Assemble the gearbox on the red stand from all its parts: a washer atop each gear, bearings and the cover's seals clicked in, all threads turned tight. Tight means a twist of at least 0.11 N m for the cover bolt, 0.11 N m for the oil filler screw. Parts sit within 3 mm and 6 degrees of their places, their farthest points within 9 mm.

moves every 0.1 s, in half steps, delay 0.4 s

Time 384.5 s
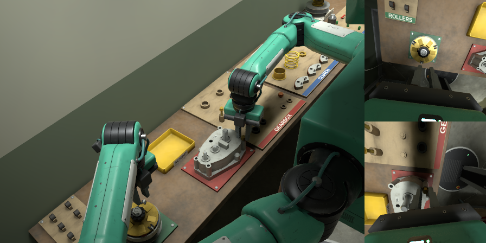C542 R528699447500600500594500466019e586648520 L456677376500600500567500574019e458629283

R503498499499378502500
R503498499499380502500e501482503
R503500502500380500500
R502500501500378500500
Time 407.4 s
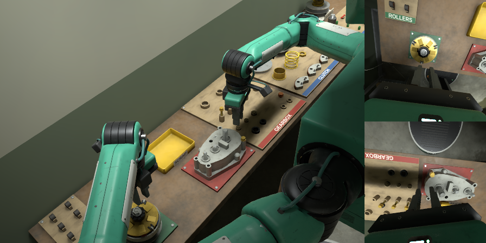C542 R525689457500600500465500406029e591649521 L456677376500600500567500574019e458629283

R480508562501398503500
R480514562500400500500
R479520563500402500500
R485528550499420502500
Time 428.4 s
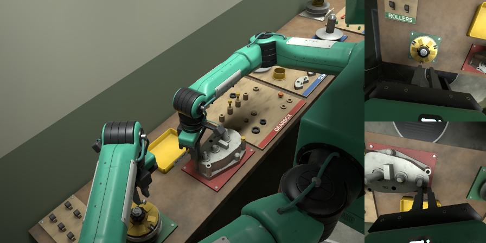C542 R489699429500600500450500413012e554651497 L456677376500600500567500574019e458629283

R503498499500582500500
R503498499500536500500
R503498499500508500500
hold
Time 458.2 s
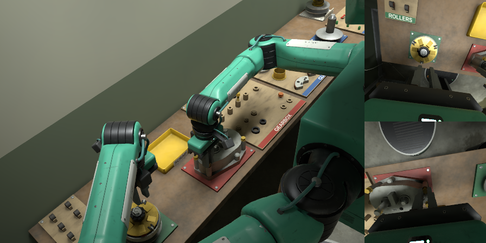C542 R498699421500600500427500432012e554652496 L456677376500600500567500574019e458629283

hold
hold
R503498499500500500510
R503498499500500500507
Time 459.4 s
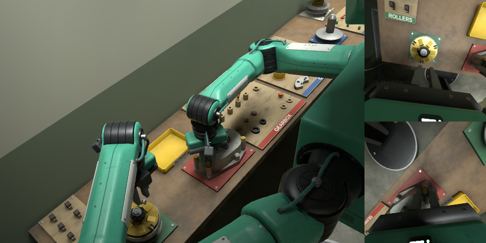C542 R498700421500600500406500467019e554656495 L456677376500600500567500574019e458629283

R503498499500380500500
R502498501498378499500
R502498501498378499500
R502498501499378502500
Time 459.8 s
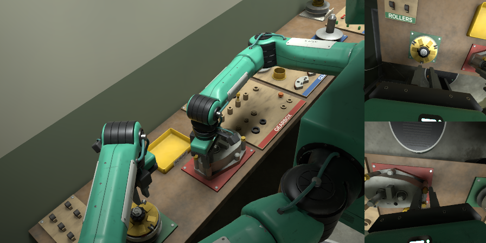C542 R499700421500600500464500407019e554651496 L456677376500600500567500574019e458629283

R503498499499378502500
R504498501499378502500
R503498499498380499500
R503498499498378499500
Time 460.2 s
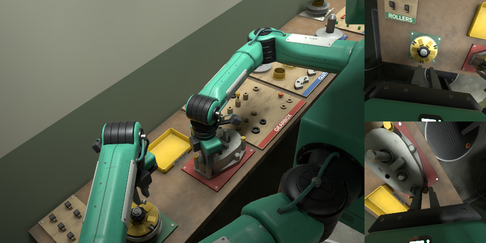C542 R498699421500600500549500413019e553647497 L456677376500600500567500574019e458629283

R503498499500378500500
R502498501499378502500
R503498499499378502500
R504498501499378502500
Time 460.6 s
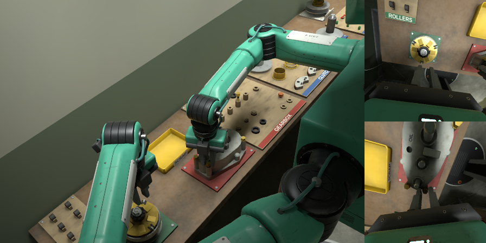C542 R498699421500600500598500481019e553643497 L456677376500600500567500574019e458629283

R504498501500378500500
R502500501500378500500
R502500501500378500500
R503498499500378500500
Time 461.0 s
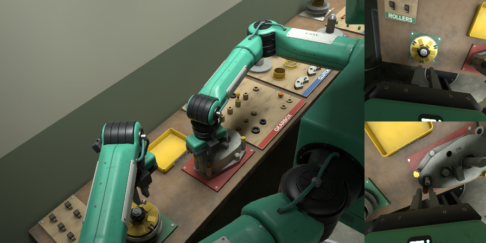C542 R498699421500600500578500563019e553641497 L456677376500600500567500574019e458629283

R503496499500382500481
R503498499500418500500
R503498499500464500500
hold
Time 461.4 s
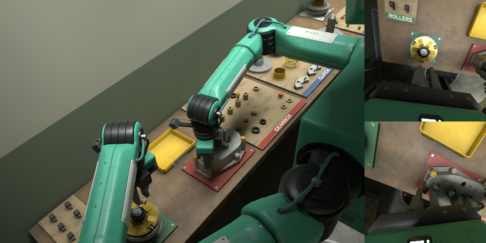C542 R498700421500600500501500600019e553638497 L456677376500600500567500574019e458629283

R503498499500502500500
R503498499500540500500
R503498499500586500500
R503498499500614500500
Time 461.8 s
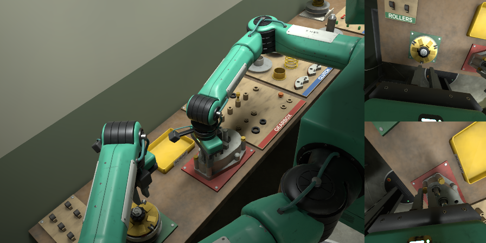C542 R498699421500600500455500589012e552637497 L456677376500600500567500574019e458629283

R503500499500620500500
R503500499500622500500
R502498501500624500500
R502498501500622500500
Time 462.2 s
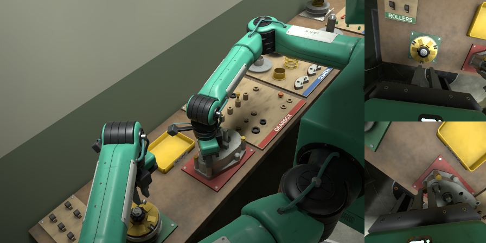C542 R498699421500600500493500600012e552637497 L456677376500600500567500574019e458629283

R502498501502622501500
R502498501502622501500e501520498
R502498501501622498500
R503498502500622500500
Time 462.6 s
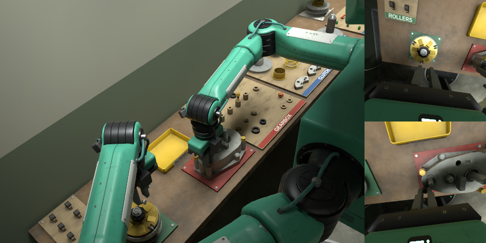C542 R498700421500600500572500570012e553640497 L456677376500600500567500574019e458629283

R504498501502622501500
R504498501503622499500
R504498501501622498500
R504498501500622500500
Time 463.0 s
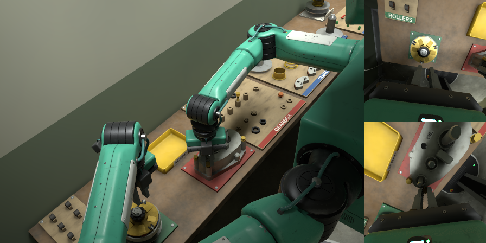C542 R498700421500600500599500490012e553643497 L456677376500600500567500574019e458629283

R504498501500622500500
R504498501501622498500
R504498501501622498500
R503498499500622500500
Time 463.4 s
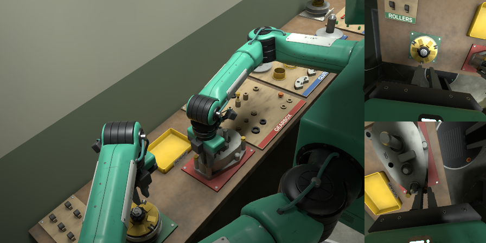C542 R498700421500600500556500417012e553646497 L456677376500600500567500574019e458629283

R503498499500622500500
R503498499501622498500
R503498499501622498500
R503498499500622500500e503530492
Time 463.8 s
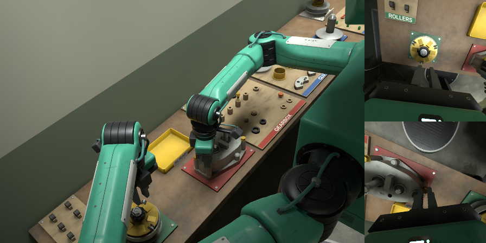C542 R498700421500600500473500404012e554649496 L456677376500600500567500574019e458629283

R503498499500618500500
R503498499500582500500
R503498499500536500500
hold
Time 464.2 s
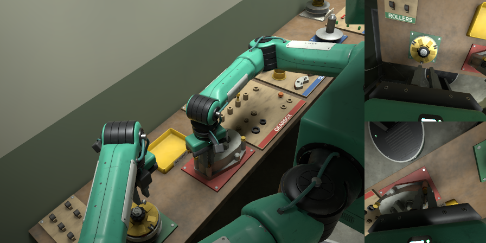C542 R498700421500600500409500459012e554654496 L456677376500600500567500574019e458629283

hold
R503498499500500500510
R503498499500500500507
R503498499500496500500
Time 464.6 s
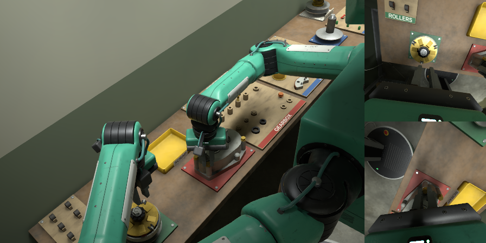C542 R498700421500600500400500506012e555658495 L456677376500600500567500574019e458629283

R503500499500460500500
R503500499500414500500
R502498501500386500500
R502496501499380502500
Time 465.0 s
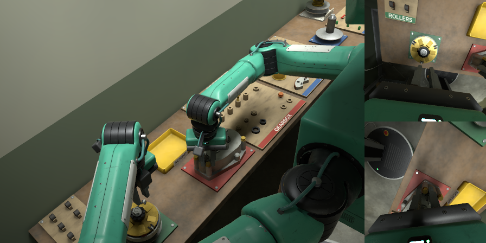C542 R498700421500600500400500506019e555658495 L456677375500600500567500574019e458629283

R504498501499380502500
R504498501499378502500
R504498501500378500500
R502498501500378500500
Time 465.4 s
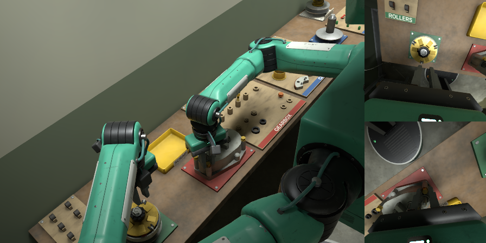C542 R498700421500600500415500447019e554655495 L456677376500600500567500574019e458629283

R502498501500378500500
R503498499499380502500
R503498499497378501500
R503498499498378499500
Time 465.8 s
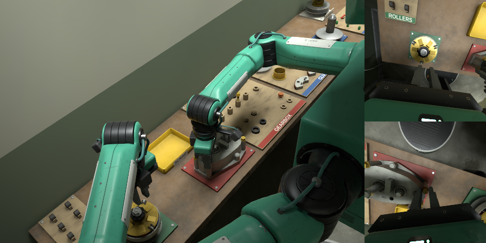C542 R499700421500600500486500401019e554650496 L456677376500600500567500574019e458629283

R502498501500378500500
R503498499499378502500
R504498501499378502500
R504498501500378500500
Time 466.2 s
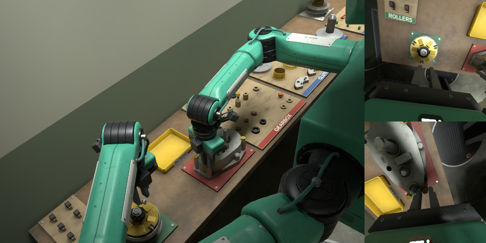C542 R499700421500600500566500425019e553646497 L456677376500600500567500574019e458629283

R502498501500378500500
R500498500498380499500
R503498499497378501500
R504500501499378502500
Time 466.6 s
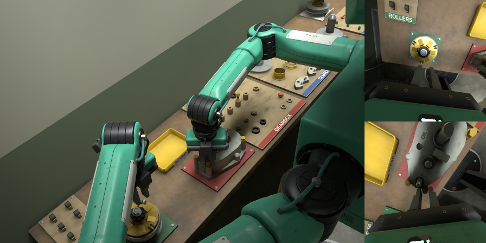C542 R499700421500600500600500503019e553643497 L456677376500600500567500574019e458629283

R504500501499378502500
R503498499500378500500
R502498501500378500500
R502498501500382500481
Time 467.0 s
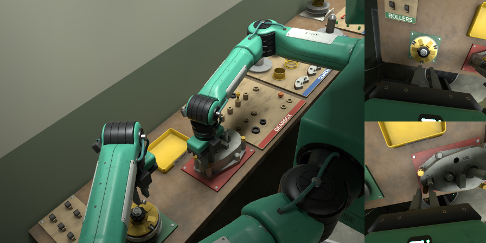C542 R498700421500600500562500578019e553640497 L456677376500600500567500574019e458629283

R503498499500418500500
R503498499500464500500
hold
R503498499500502500500
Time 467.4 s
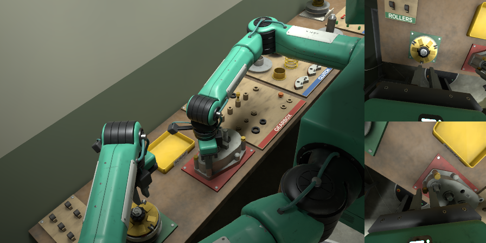C542 R498700421500600500480500598019e552638497 L456677376500600500567500574019e458629283

R503498499500540500500
R503498499500586500500
R503498499500614500500
R503498499502620501500
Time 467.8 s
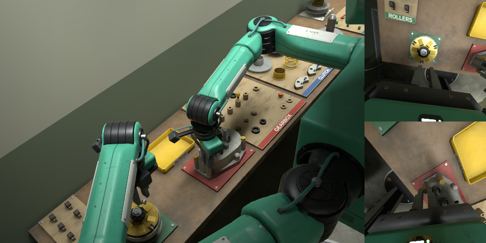C542 R498700421500600500455500589012e552637497 L456677376500600500567500574019e458629283

R502498501502622501500
R502498501500622500500
R502498501500622500500
R502498501500622500500
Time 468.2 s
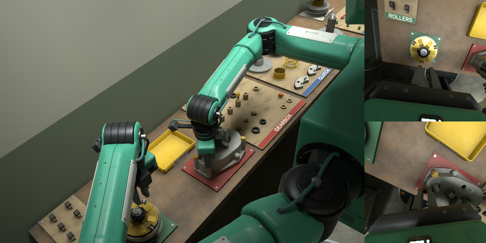C542 R499700421500600500514500599012e553638497 L456677376500600500567500574019e458629283

R502498501501622498500
R503498502501622498500
R503498502501622498500
R503498502502622501500e503520499
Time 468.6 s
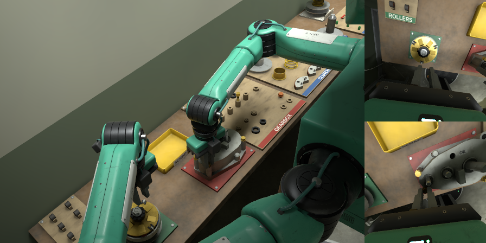C542 R498700421500600500585500553012e553640497 L456677375500600500567500574019e458629283

R503498502503622499500
R504498501501622498500
R504498501501622498500
R504498501500622500500
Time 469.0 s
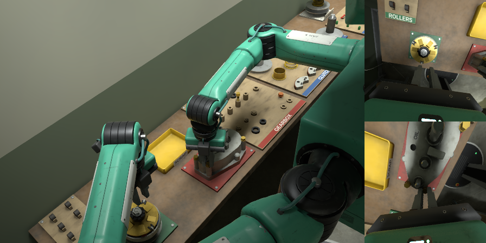C542 R498700421500600500595500469012e553643497 L456677375500600500567500574019e458629283

R504498501501622498500
R504498501501622498500
R504498501501622498500
R504498501501622498500
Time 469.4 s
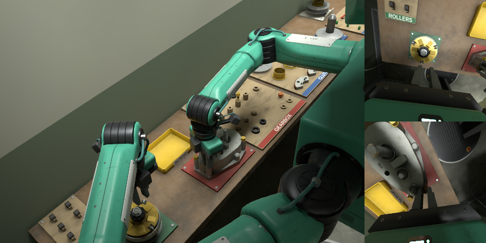C542 R498700421500600500537500407012e553647497 L456677376500600500567500574019e458629283

R503498499501622498500
R503498499501622498500
R503498499503622499500
R503498499502618501500e501528491
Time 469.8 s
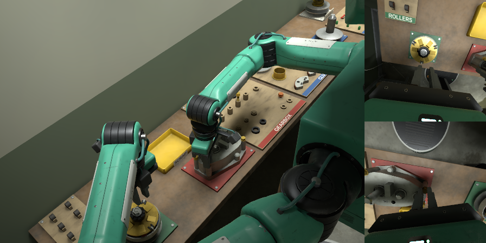C542 R498700421500600500443500418012e554652496 L456677376500600500567500574019e458629283

R503498499500584500500
hold
R503498499500508500500
hold
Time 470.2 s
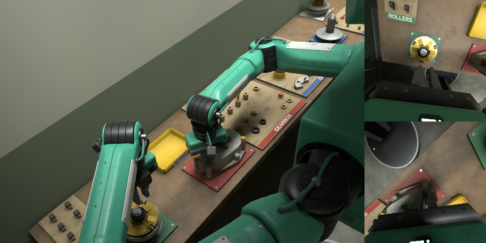C542 R498700421500600500402500479012e554655495 L456677376500600500567500574019e458629283

hold
R503498499500500500510
R503498499500500500507
hold
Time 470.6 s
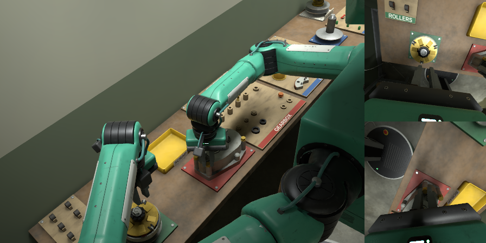C542 R498700421500600500400500506012e555658495 L456677376500600500567500574019e458629283

R503498499
R503498499500496500500
R503498499500460500500
R503498499500414500500
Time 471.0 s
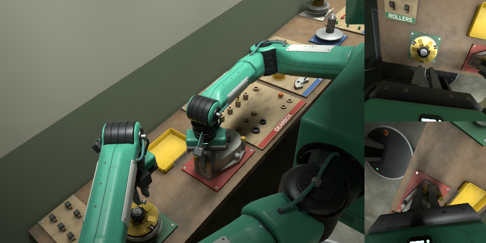C542 R498700421500600500400500506019e555658495 L456677376500600500567500574019e458629283

R502498501499386502500
R502498501497380501500
R504498501500380500500
R504498501500378500500
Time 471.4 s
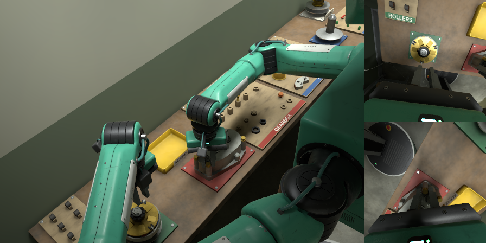C542 R499700421500600500401500487019e554657495 L456677376500600500567500574019e458629283

R503498499500378500500
R502498501497378501500
R503498499499380502500
R504498501499378502500
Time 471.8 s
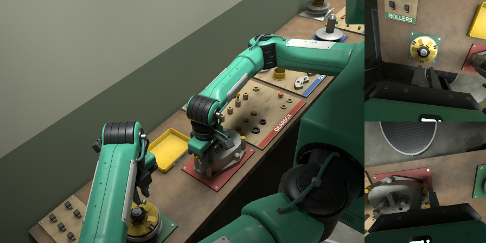C542 R499700421500600500445500417019e554652496 L456677376500600500567500574019e458629283

R503498499500378500500
R502500501500378500500
R502498501497378501500
R502498501497378501500
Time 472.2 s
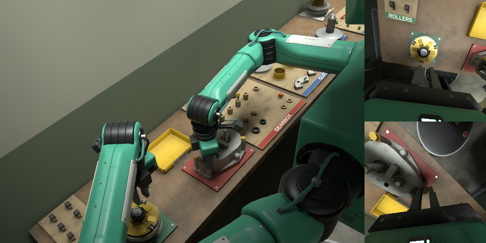C542 R498700421500600500528500404019e554648497 L456677376500600500567500574019e458629283

R504498501500378500500
R503498499500378500500
R503498499500378500500
R502498501499380502500
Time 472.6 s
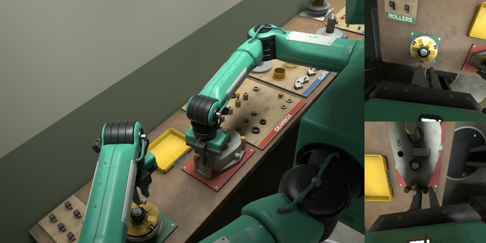C542 R498700421500600500592500461019e553644497 L456677376500600500567500574019e458629283

R503498499499378502500
R504498501500378500500
R503498499500378500500
R503498499498378499500
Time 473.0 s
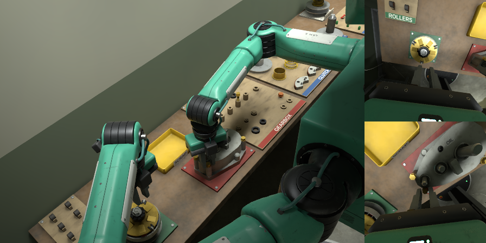C542 R498700421500600500589500545019e553641497 L456677376500600500567500574019e458629283

R502498501498378499500
R502498501499382502481
R503498499499418502500
R504498501500464500500
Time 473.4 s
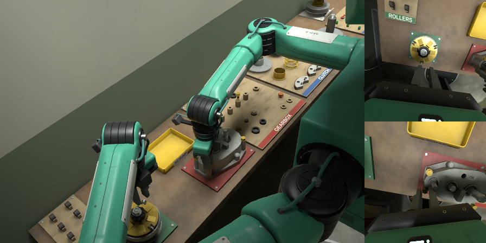C542 R498700421500600500523500597019e552639497 L456677376500600500567500574019e458629283

hold
R504498501500504500500
R504498501500538500500
R504498501500582500500
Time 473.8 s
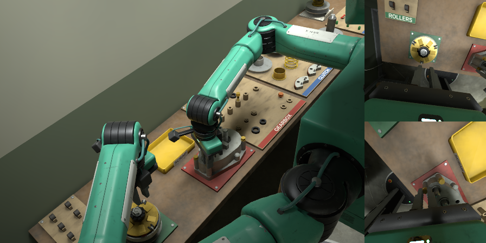C542 R498700421500600500456500590012e552637497 L456677376500600500567500574019e458629283

R504498501501610498500
R503498499501618498500
R503498499501620498500
R503498499502618501500
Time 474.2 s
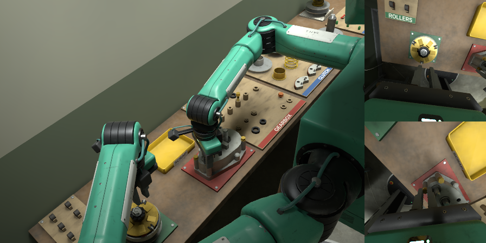C542 R498700421500600500471500596012e552637497 L456677376500600500567500574019e458629283

R503498499502618501500
R504498501500618500500
R504498501500618500500
R504498501500618500500
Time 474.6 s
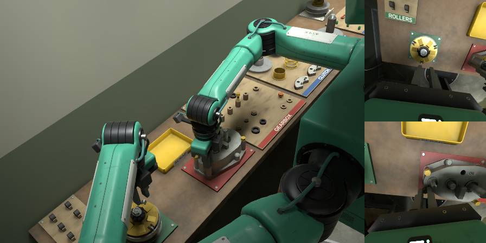C542 R498700421500600500552500585012e553639497 L456677376500600500567500574019e458629283

R503498499501618498500
R503498499501616498500e501520498
R503498499500616500500
R503498499500618500500
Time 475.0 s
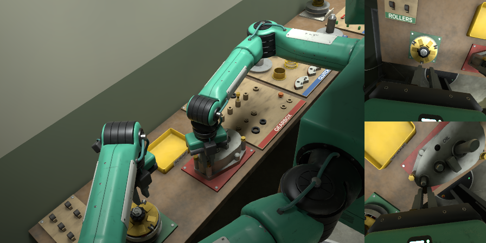C542 R498700421500600500598500518012e553641497 L456677376500600500567500574019e458629283

R503498499500618500500
R503498499500618500500
R503498499501618498500
R503498499501618498500
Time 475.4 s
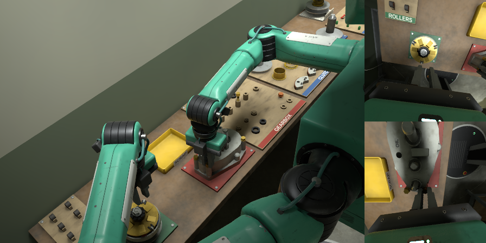C542 R498700421500600500579500439012e553644497 L456677376500600500567500574019e458629283

R503498499501618498500
R503498499502616501500
R503498499502590501500
R503498499500558500500
